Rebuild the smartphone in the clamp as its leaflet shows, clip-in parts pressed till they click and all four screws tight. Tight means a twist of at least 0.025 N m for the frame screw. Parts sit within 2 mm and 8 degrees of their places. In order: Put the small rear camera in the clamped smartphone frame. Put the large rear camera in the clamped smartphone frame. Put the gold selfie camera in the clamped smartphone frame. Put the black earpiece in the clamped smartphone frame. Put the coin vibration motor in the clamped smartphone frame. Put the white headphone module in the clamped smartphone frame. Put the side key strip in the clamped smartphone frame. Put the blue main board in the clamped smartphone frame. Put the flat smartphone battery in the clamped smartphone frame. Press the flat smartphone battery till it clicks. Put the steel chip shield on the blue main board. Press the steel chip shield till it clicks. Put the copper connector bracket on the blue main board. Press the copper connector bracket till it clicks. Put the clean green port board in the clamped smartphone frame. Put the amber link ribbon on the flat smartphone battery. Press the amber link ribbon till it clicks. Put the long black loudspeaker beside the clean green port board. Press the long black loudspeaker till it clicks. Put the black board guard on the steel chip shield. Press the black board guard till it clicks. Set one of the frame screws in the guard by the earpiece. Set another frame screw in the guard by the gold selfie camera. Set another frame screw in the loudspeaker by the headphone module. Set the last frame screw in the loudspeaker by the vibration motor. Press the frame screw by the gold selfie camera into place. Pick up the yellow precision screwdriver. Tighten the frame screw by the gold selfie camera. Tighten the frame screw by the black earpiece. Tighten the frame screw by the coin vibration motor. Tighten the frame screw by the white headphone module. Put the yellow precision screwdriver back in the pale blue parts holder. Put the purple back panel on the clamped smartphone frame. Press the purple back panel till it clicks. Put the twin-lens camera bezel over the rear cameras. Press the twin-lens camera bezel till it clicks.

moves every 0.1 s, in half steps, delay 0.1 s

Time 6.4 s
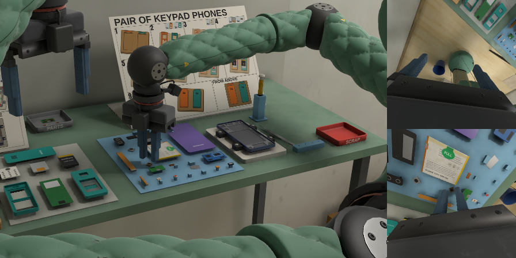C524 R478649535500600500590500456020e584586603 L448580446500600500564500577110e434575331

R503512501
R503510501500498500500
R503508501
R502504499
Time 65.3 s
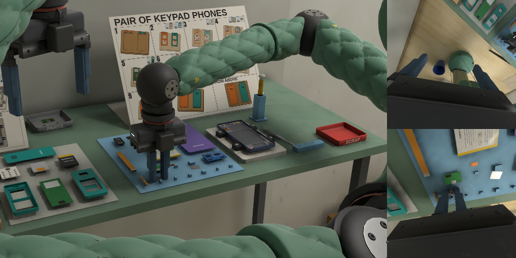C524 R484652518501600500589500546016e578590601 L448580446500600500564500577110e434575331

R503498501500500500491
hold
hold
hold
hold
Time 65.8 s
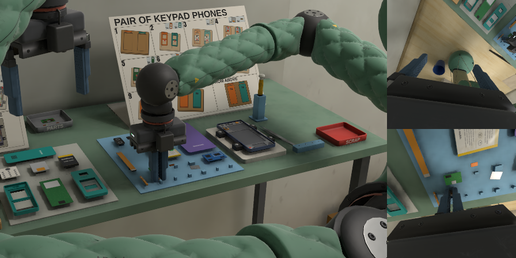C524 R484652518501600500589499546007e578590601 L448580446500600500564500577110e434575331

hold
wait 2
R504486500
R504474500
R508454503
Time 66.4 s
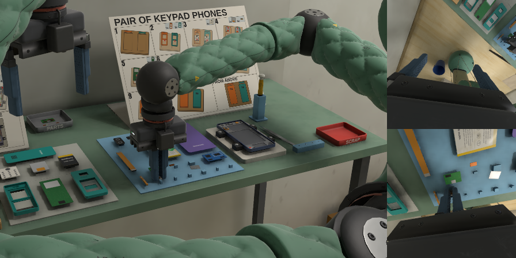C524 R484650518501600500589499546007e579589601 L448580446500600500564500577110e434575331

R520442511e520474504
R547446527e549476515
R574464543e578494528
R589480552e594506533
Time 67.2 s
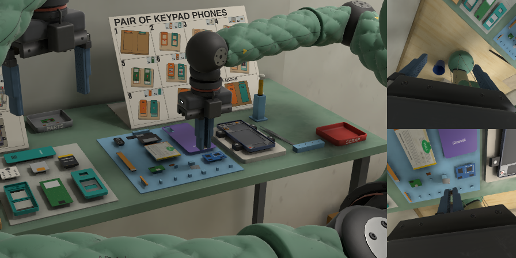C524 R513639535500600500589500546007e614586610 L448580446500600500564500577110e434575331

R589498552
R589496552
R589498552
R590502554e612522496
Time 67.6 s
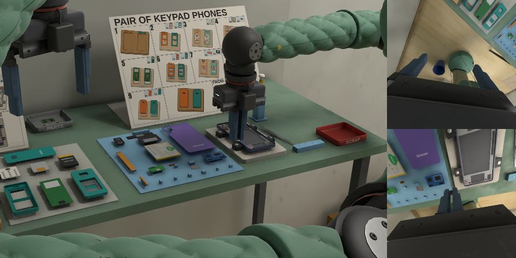C524 R533639547500600500589500546007e641590612 L448580446500600500564500577110e434575331

R583504548e603520491
R567508538e585518490
R550514528e557518490
R529516516
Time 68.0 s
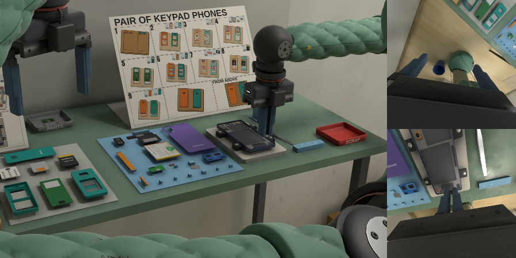C524 R548642555500600500589500546007e661594610 L449580446500600500564500577110e434575331

R514514507
R506510504
R503508501
hold
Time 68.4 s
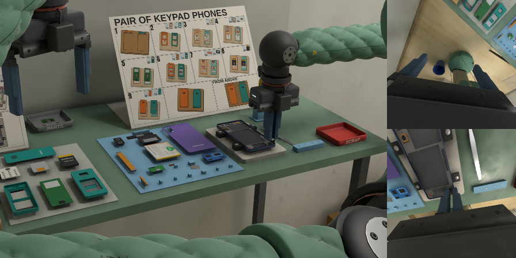C524 R550645557500600500589500546007e664595609 L448580446500600500564500577110e434575331

hold
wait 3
R501498497
R500498496
hold
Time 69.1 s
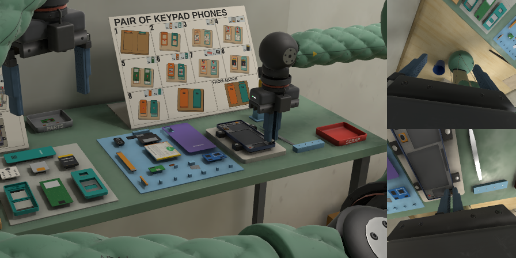C524 R550645556500600500589500546007e664595609 L448580446500600500564500577110e434575331

hold
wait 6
R502500499
R502504499
R502504499
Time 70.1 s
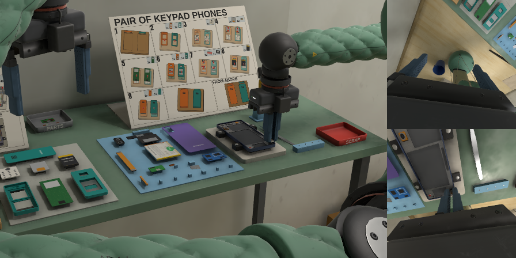C524 R549646556500600500589500546007e664596609 L448580446500600500564500577110e434575331

R502502499500500500504
hold
hold
hold
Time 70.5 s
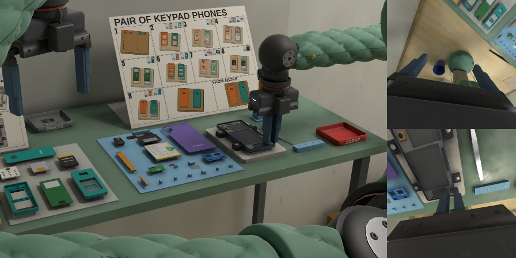C524 R549646556500600500589500546011e664596609 L448580446500600500564500577110e434575331

hold
hold
R497496497
R492496497500502500489
hold
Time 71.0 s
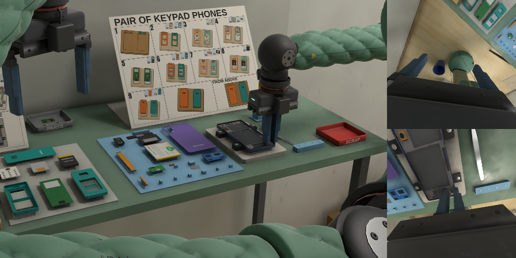C524 R548646556500600500589500545005e662596610 L448580446500600500564500577110e434575331

R499498498
hold
hold
R502502499
R502506499
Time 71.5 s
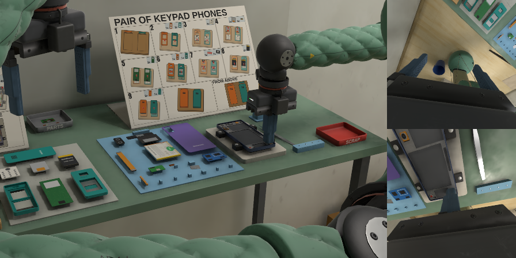C524 R548646556500600500589500545000e662596610 L449580446500600500564500577110e434575331

hold
hold
R502488499
R496476495500500500540
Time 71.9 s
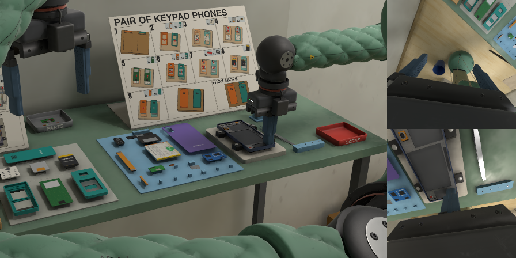C524 R548645556500600500589500545000e662596610 L448580446500600500564500577110e434575331

R475466483500508500540
R451462469500518500540
R429474455500536500529e393470511
R414486444500554500500e374466508
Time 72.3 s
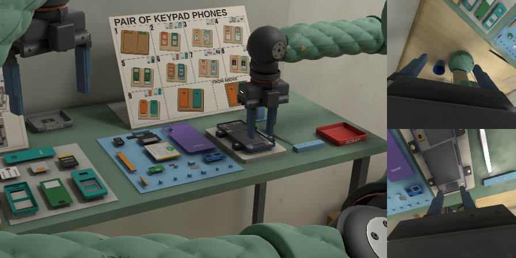C524 R538640550500600500595500531048e647591612 L449580446500600500564500577110e434575331

R410494442500562500500e369472502
R412496441500562500500e373474496
R410496442501564502500e374474488
R411498443501564502500e379480484
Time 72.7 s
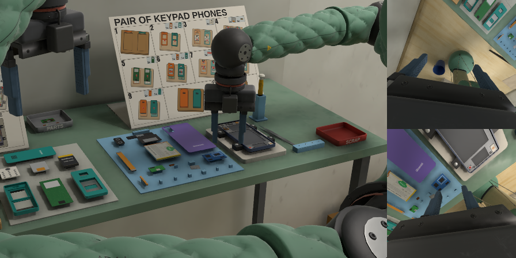C524 R515639536501600500597499476048e619583611 L448580446500600500564500577110e434575331

R411498443499564503500e383484478
R411498443499564503500e387482472
R411496443501564502500e386480466
R412496445501564502500e391484461
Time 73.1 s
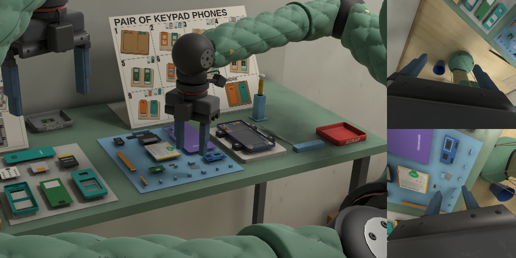C524 R497639525501600500579499439048e594578605 L448580446500600500564500577110e434575331

R408500442499564503500e391488457
R415508446499556503500e399494455
R433516458501540502500
R452522471501522502500
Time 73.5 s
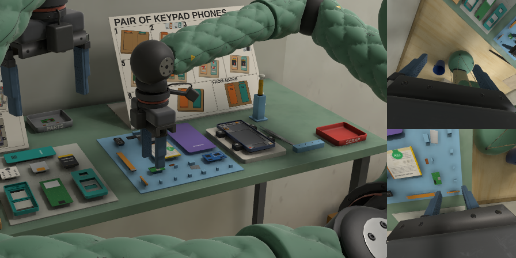C524 R478641513500600500548499412048e574575596 L448580446500600500564500577110e434575332

R476524485499510503500
R493522494
R500514500
R502508499
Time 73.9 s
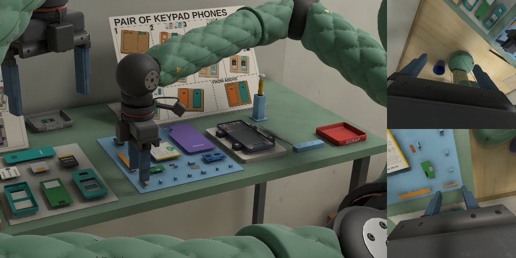C524 R474646511499600499544499410048e569578594 L448580446500600500564500577110e434574332

R502504499
hold
hold
hold
hold
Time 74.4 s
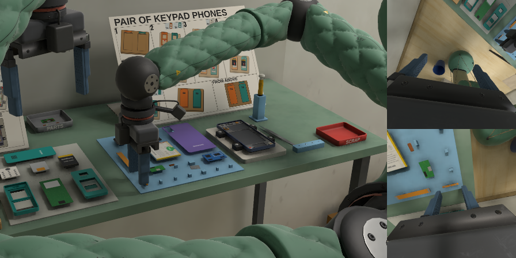C524 R474647511499600499544500410048e569578594 L448580446500600500564500577110e434575331

hold
R504498500
R505496502
hold
hold
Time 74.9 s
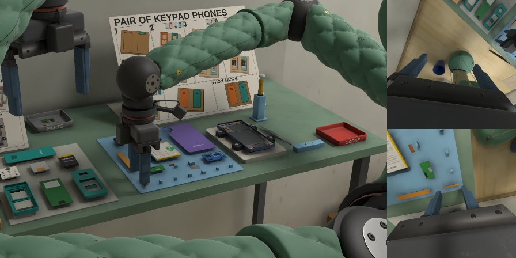C524 R475647511499600499544500410048e570578595 L448580446500600500564500577110e434575332

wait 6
R504504500
R506510499500498500500
R504510500
R503506501
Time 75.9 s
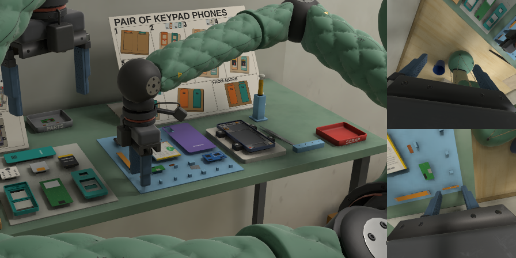C524 R475649511499600499545499411048e570579595 L448580446500600500564500577110e434575332

R502504499
R504502498
hold
R503498501
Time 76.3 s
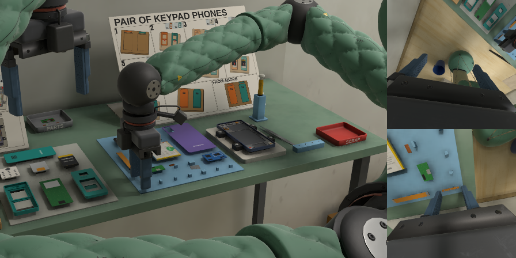C524 R475650511499600499545499411048e569580595 L448580446500600500564500577110e434575332

R503498501500500500489
hold
hold
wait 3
R502486499
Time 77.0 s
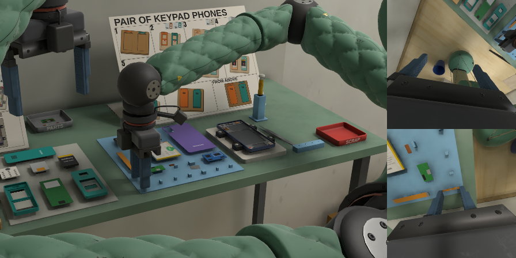C524 R475650511500600499545499411039e569580595 L448580446500600500564500577110e434575332

R503474501
R513458510
R527448521
R547456542e554484522
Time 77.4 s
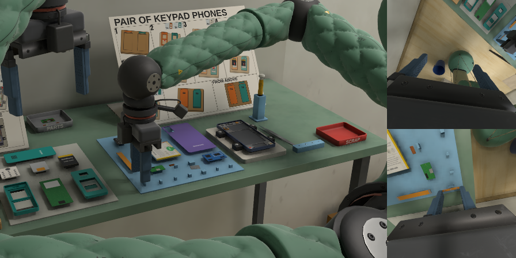C524 R477643514499600499545500411039e573576596 L448580446500600500564500577110e434575332

R566472560e576492532
R577486569
R579496570
R577498569
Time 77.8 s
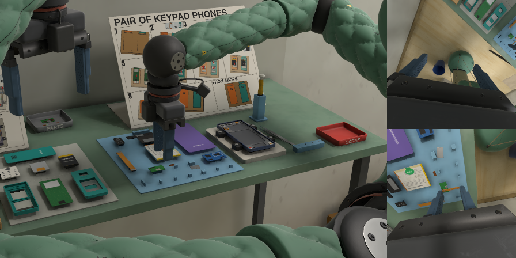C524 R493639528499600499545500411039e594576604 L449580446500600500564500577110e434575332

R577498569e593512526
R576498567
R579496570
R579498570
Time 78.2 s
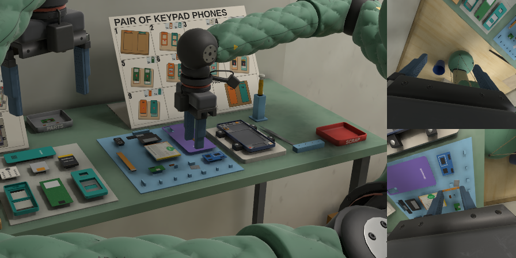C524 R510639543499600499545500411039e618579610 L448580446500600500564500577110e434575331

R578498570
R577498569e599520506
R577498569e598514500
R576500567
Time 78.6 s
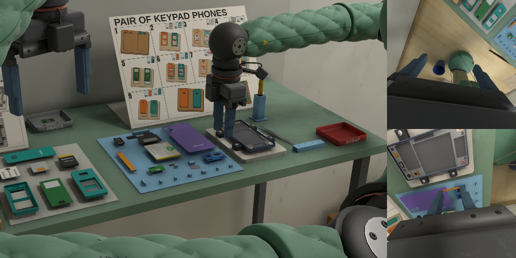C524 R525639556499600499545500411039e642584611 L448580446500600500564500577110e434575331

R573504564
R558510551
R541514537
R525518522
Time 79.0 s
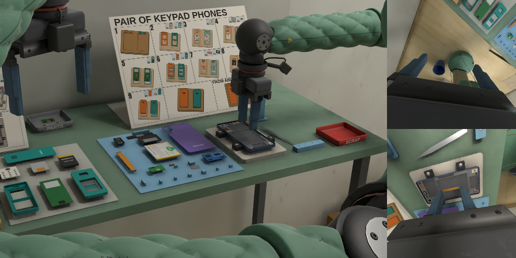C524 R538641569499600499545500411039e660590609 L449580446500600500564500577110e434575331

R512518508
R505512502
R503506501
R502502499
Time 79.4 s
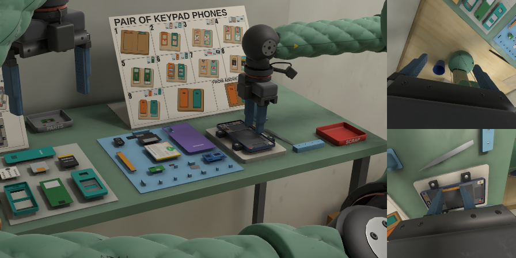C524 R541645571499600499545500411039e662591609 L448580446500600500564500577110e434575331

hold
hold
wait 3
R499498498
hold
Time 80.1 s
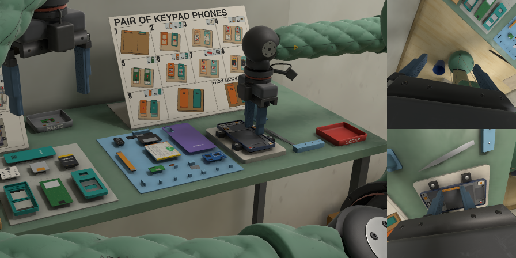C524 R541645571499600499545500411039e661592609 L449580446500600500564500577110e434575331

hold
R501496497
hold
hold
R502498499
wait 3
R502502499
R502506499500498500500
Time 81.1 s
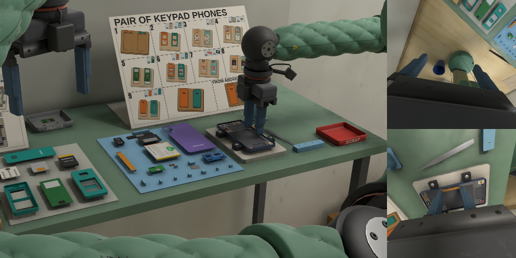C524 R541646571499600499545500411039e661592609 L448580446500600500564500577110e434575331

R502506499
R502504499500500500504
hold
hold
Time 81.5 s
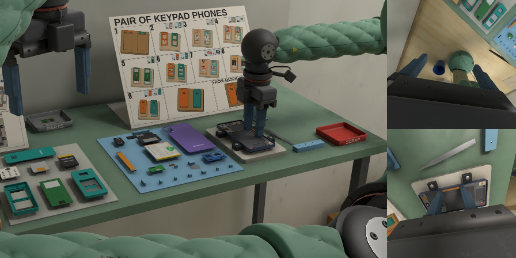C524 R541647571500600499545499411043e661592609 L448580446500600500564500577110e434575331

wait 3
R501494497
R501490497500500500460
R502490499500500500460
R502494499500500500465e494490501
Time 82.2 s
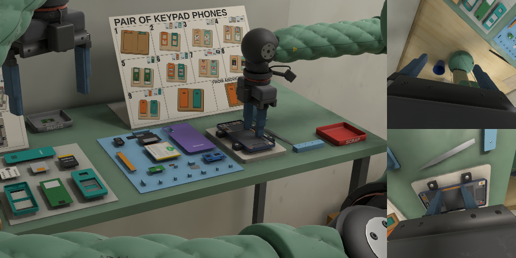C524 R541646571500600499545499411013e661592609 L448580446500600500564500577110e434575331

Re489494500
hold
R502502499
R502504499
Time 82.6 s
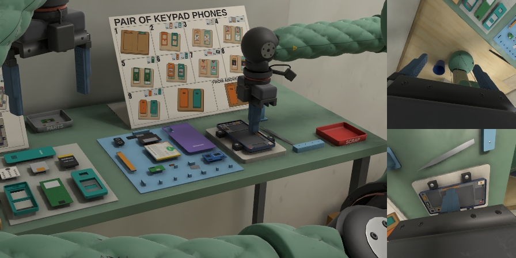C524 R541646571500600499545499411000e661591609 L448580446500600500564500577110e434575331

R502504499
hold
hold
R499488498
